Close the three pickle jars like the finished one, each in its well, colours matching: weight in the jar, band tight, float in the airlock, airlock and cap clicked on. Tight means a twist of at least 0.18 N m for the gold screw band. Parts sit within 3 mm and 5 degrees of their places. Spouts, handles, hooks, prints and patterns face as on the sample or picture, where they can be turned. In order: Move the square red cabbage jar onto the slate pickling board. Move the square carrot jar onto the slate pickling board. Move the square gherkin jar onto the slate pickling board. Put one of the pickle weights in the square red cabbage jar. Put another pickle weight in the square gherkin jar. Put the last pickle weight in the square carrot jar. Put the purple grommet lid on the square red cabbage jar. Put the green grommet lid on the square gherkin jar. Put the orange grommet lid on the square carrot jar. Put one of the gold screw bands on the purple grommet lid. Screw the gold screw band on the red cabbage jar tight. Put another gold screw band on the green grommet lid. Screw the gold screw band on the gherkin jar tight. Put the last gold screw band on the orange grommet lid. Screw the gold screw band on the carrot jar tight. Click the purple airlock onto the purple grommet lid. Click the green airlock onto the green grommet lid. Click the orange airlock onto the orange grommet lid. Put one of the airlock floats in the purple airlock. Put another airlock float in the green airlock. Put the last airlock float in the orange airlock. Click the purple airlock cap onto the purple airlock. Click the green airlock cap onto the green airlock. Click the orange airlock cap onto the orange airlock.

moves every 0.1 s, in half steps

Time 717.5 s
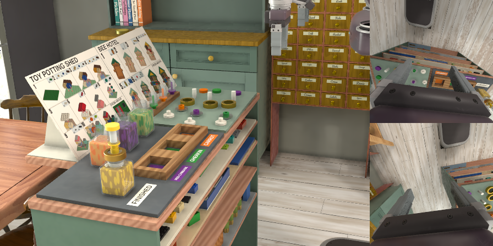C521 R618599795500600500465500406094e645487760 L570594652501600500466500406094e608478643

R502498498 L502498498
B502502501
B506507503
B513515505
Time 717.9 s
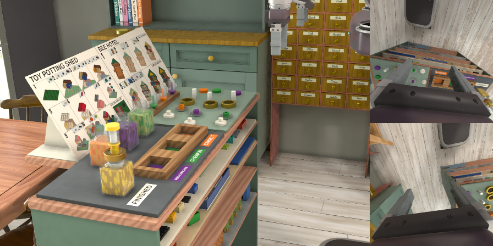C521 R617599794500600500465500406094e643487759 L569594651500600499466500406094e606478642

B519523508
B525531511
B531537514
B536543516
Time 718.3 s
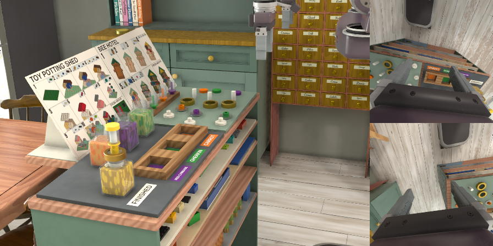C521 R597599782500600500469500405094e627487750 L554594637501600500470500405094e594478632

B539547517
B541551519
B544553520
B546556521
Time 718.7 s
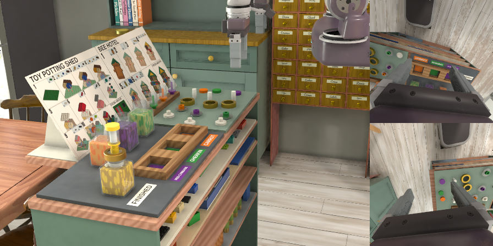C521 R571599767500600500473500404094e600487734 L535594620501600500474500403094e573478614

B546556520
B545555520
B544553520
B541550519
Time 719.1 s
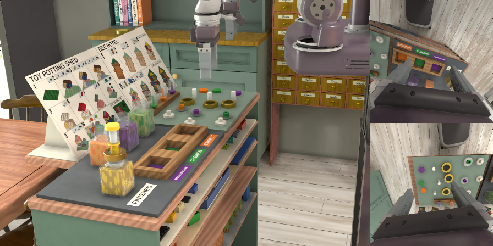C521 R536599743500600500480500402094e571487715 L510594594501600500480500402094e552478594

B537546517
B533540515
B528534512
B523527510
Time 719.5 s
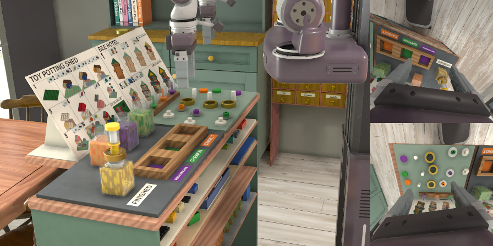C521 R516599726500600501484501401094e551487699 L496594576501600500484500401094e537478577

B517520507
B511512505
hold
hold
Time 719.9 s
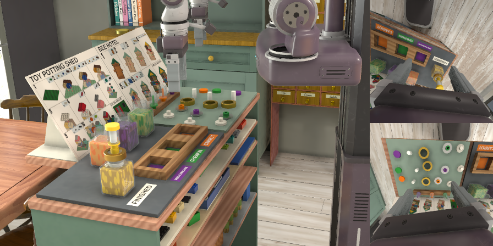C521 R510599721500600501485501401094e543487693 L492594571501600500486500401094e531478571

hold
hold
hold
hold
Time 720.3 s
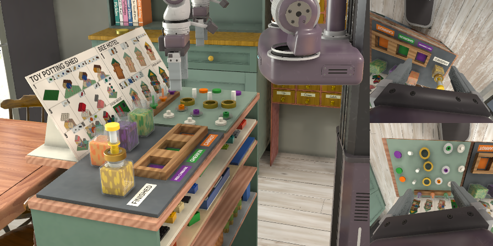C521 R511599722500600500485500401094e543487694 L492594572501600500486500401094e531478571

hold
hold
hold
L488508518500502500500
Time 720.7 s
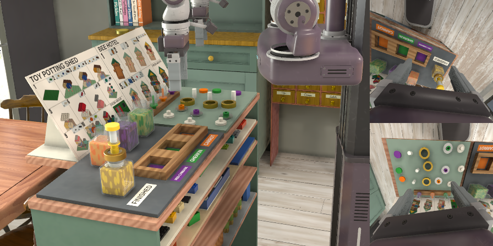C521 R510599722500600500485500401094e543487694 L492594572501600500486500401094e531478571

L470518538500506500500
L455530558500508500500
L446536569
L443540576502506502500
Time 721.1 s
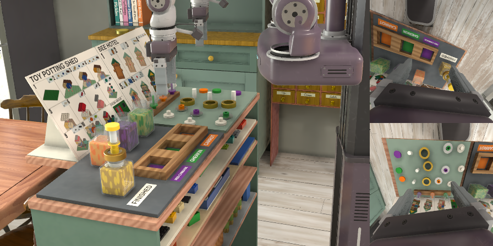C521 R510599722500600500485500401094e543487694 L482601585501600499481499402094e522484577

L441538578502508502500
L443538576502508502500
L441538578502506502500
L441540578502506502500
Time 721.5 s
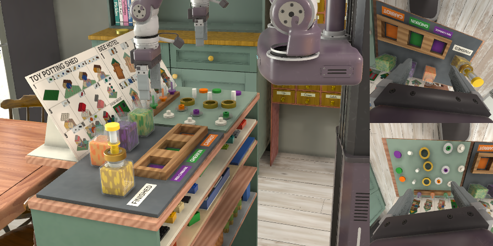C521 R511599722500600500485500401094e543487694 L470609601501600500476500403094e511494587

L441540578500506502500
L441540576500508502500
L441538576502508502500
R502498498 L439538578502506502500
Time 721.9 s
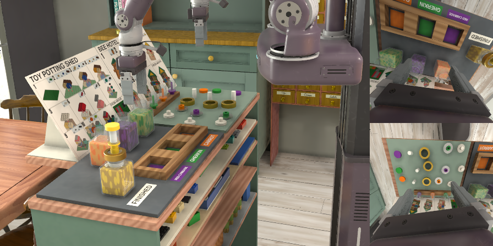C521 R510599722500600500485500401094e543487694 L457618617501600499472499404094e503508597

L441538578502506502500
L443542576502508502500
L448540567502508502500
L462538549502506504500
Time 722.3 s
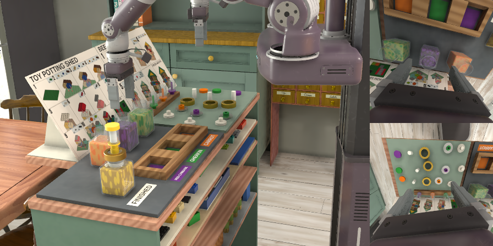C521 R510599723500600500485500401094e543487694 L445626632501600499467500406094e497527605

L477534529502506504500
L490522513
hold
hold
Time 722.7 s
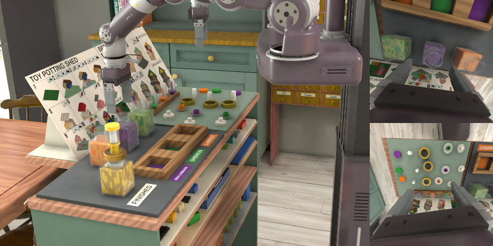C521 R510599722500600500485500401094e543487694 L443630635500600500465500406094e495535607

hold
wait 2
L501496496
hold
hold
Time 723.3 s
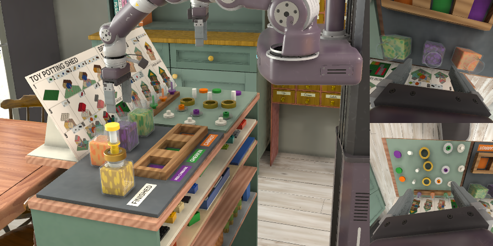C521 R510599722500600500485500401094e543487694 L443630634500600500465500406094e495534607

L504498498
hold
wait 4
L507502491
L512510486
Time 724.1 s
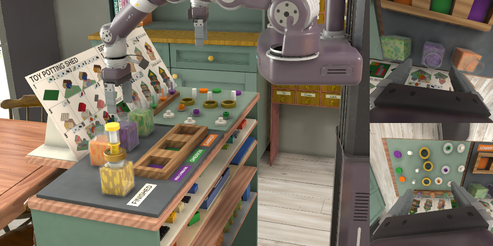C521 R510599722500600500485500401094e543487694 L444631634500600500465500406094e495534607

L511528489
L505550495
L502568498
L500572498500500500500
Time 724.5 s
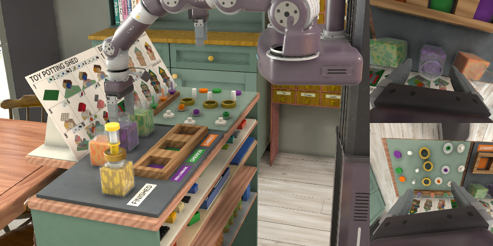C521 R510599722500600500485500401094e543487694 L445642633500600500465500406094e494541607

L502564498
L504550498
L502526498
L502510498
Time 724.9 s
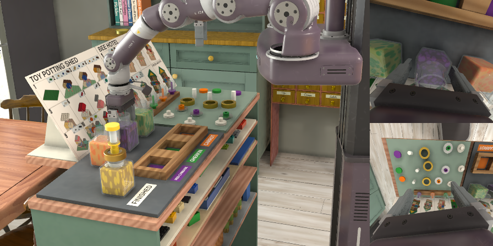C521 R510599722500600500485500401094e543487694 L445651633500600500465500406094e494551607

hold
hold
L502498498500500500466
hold
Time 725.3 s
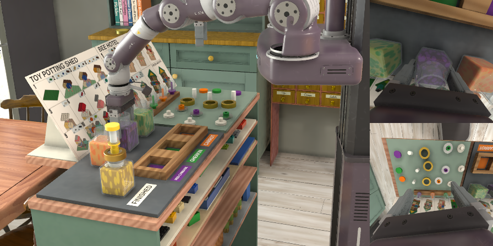C521 R510599722500600500485500401094e543487694 L445651633500600500465500406074e494551607

hold
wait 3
L502484498
L505468493
L517452474
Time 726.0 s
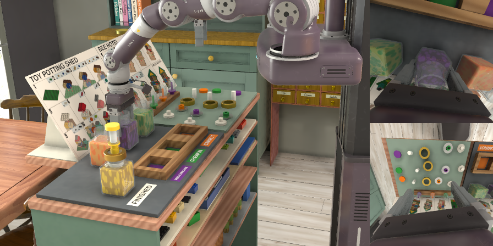C521 R510599722500600500485500401094e543487694 L445649633500600500465500406074e494548607

L534444447
L546452428
L552468417
L555482411
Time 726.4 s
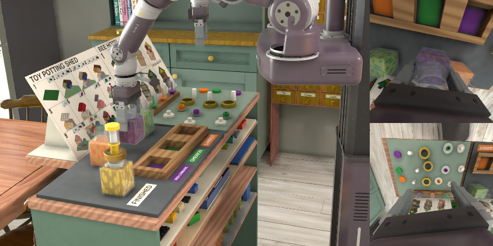C521 R510599722500600500485500401094e544487694 L453641620500600500465500406074e495530602

L555486409
L555490411
L554492413
L552496415
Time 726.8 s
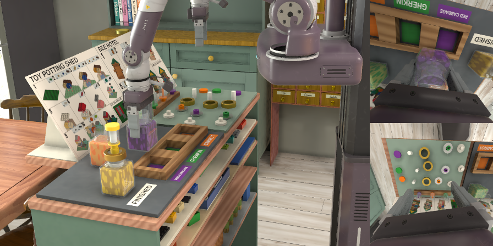C521 R510599722500600500485500401094e543487694 L462639604500600500465500406074e496520592

L549498423
L537506441
L522512463
L510510483
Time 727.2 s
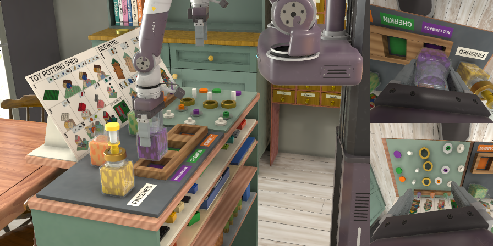C521 R510599722500600500485500401094e543487694 L471640591500600500465500406074e496518585

hold
hold
hold
hold
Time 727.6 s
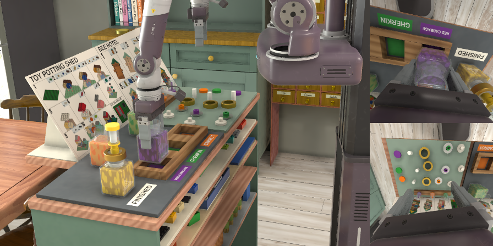C521 R510599722500600500485500401094e543487694 L471642590500600500465500406074e496518585

hold
L502496498
hold
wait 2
L506504497
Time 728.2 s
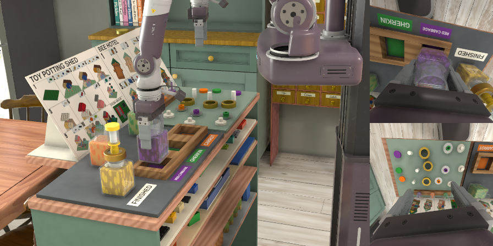C521 R510599722500600500485500401094e543487694 L471642589500600500465500406074e496518585

L508514497
L508524497
L502528498
L502530498
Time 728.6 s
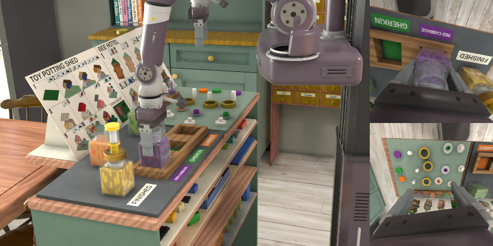C521 R510599722500600500485500401094e543487694 L472648589501600500465500406074e495523585

L502528500
L504516500
hold
hold
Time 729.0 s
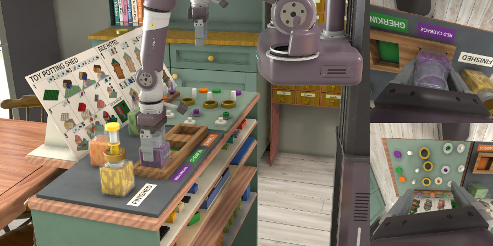C521 R510599722500600500485500401094e543487694 L472651589500600500465500406074e493526585

L502502498500500500520
hold
hold
hold
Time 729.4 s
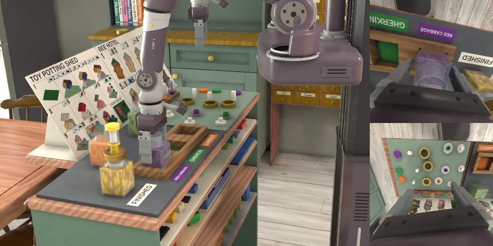C521 R510599722500600500485500401094e543487694 L472651589501600500465500406094e493527585

L502480498
L502446500
L502422500
L504416500
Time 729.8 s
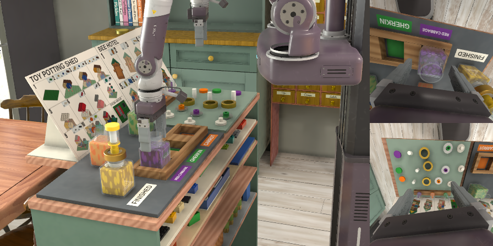C521 R510599722500600500485500401094e543487694 L472640589500600500465500406094e496519584

L488426503
L458444515
L429464525
L413480531
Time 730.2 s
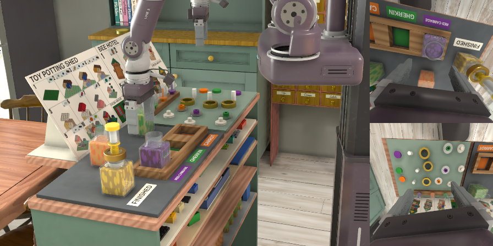C521 R510599722500600500485500401094e543487694 L462630593501600500465500406094e498512585

L411488531
L411490533
L413492533
L417494530
